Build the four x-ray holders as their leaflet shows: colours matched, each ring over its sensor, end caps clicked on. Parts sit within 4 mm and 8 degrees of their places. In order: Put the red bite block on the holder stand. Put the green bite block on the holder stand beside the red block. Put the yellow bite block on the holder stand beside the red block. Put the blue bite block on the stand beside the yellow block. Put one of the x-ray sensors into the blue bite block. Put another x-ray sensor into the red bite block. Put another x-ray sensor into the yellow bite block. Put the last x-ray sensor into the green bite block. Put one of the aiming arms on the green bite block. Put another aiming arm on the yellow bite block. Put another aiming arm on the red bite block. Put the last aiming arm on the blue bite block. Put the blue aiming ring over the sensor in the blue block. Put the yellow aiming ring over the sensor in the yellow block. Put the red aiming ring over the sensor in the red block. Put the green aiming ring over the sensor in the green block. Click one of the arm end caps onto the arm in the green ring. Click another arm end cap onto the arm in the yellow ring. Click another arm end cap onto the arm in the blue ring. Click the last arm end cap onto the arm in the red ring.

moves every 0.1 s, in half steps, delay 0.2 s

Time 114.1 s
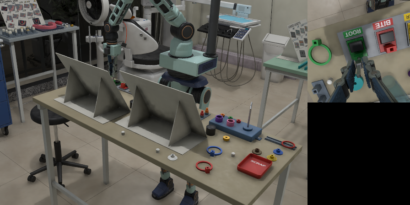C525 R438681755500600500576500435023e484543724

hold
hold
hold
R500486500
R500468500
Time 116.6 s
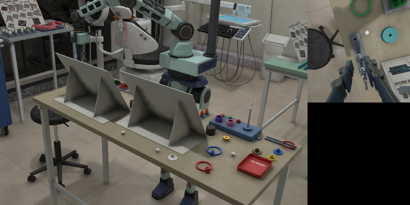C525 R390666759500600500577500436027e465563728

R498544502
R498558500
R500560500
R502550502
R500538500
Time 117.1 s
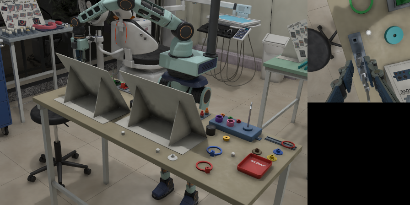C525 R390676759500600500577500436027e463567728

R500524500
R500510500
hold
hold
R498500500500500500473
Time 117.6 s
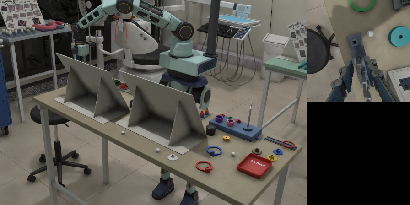C525 R390683759500600500577500436027e460571729

hold
R500500500
hold
hold
hold
hold
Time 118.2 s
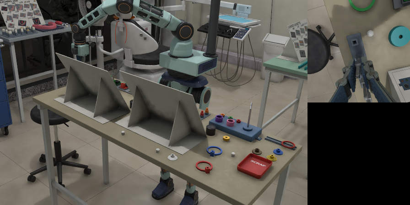C525 R390683759500600500577500436012e460571729

hold
R500484500e505496493
R500468500
R500450500
R502438500
R517434494
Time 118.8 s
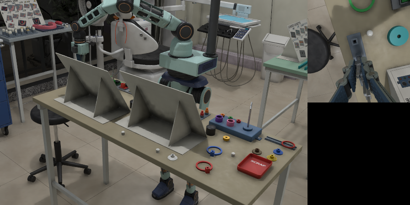C525 R390680759500600500577500436012e461570728

R536440485
R564466474
R589490467e557444463
R600506462
R602508459
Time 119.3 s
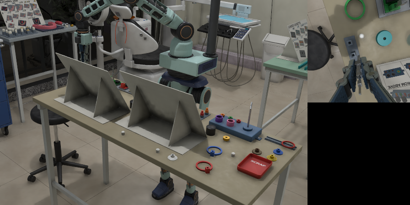C525 R398665756499600499577500436012e471557725

R600508461
R600510461500502498500
R600510461e563460484
R600508461e562464486
R602508461
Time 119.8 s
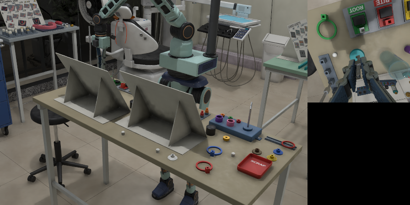C525 R425668745499600500576501435012e489542718

R602508461
R602510461
R596510462
R587508467
R572506471
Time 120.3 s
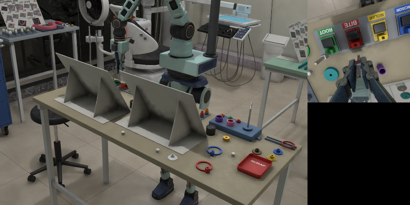C525 R453670735499600500576501435012e507532718

R547504482
R528502489e515496496
R513500496498502498500e507500495
R504500499e502500498
hold
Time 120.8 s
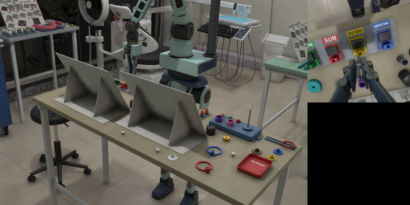C525 R470672728499600500576501435012e517527720

hold
R500506500
R498512502
R498516502
R500518502
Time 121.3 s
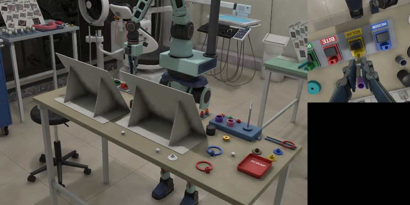C525 R471672728500600499576500435012e517528719

R500522500
R500526500
R498526498
R498520498
R498512498
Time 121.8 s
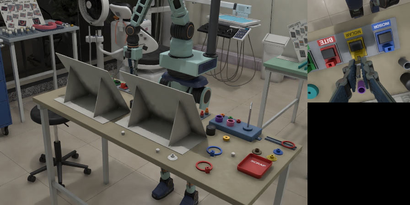C525 R470678728500600500576500435012e510531717

hold
hold
hold
R500500500502500500515
R500500500500500500512
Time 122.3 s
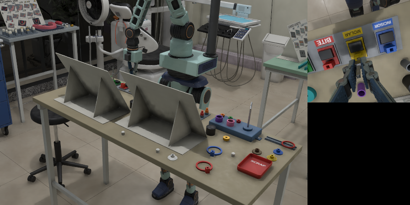C525 R470681728500600500576500435012e507532716

hold
hold
hold
hold
R500484500
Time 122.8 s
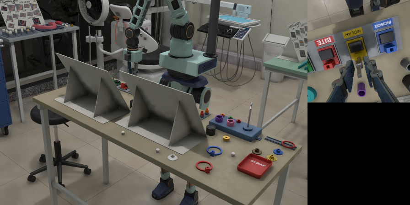C525 R470681728500600500576500435024e507532716

R500464500
R500434498
R496416499
R479418505
R454434514502500500503
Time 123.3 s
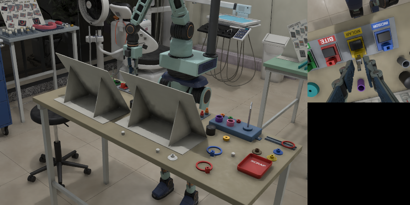C525 R470673728500600499576500435024e516528719

R423464520e473512476
R402494526e431534445
R393510529
R391510530
R391508530
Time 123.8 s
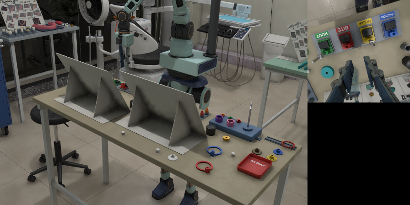C525 R455659732500600500576500435027e516527720

R391510528
R393510529e418554493
R391510530500498502500e420558498
R391510528
R389510528
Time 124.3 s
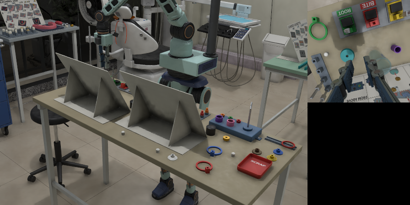C525 R425662740501600500576499435027e492541715

R391508528
R396508527
R406508524
R425508521
R448504513
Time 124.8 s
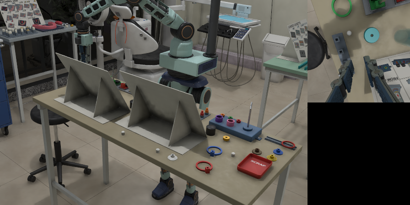C525 R396664747501600500576499435027e471559720

R467502508
R485500504
hold
hold
hold
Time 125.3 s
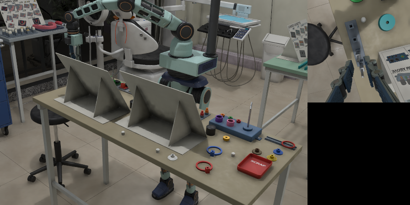C525 R383666750500600500576499435027e463568726

R496510499500498500500e497510494
R496524499
R496544499
R498558502
R500560502
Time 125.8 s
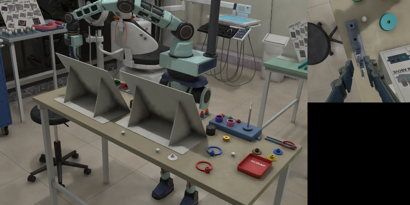C525 R383668750500600500577500436027e462570726

R500552500
R502538498
R500522500
R500510500
hold
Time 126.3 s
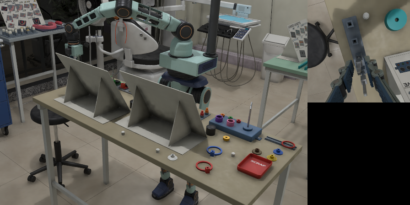C525 R383682751500600500577499436027e459577726

hold
R500498500502500500473
hold
R500500500500500500500
hold
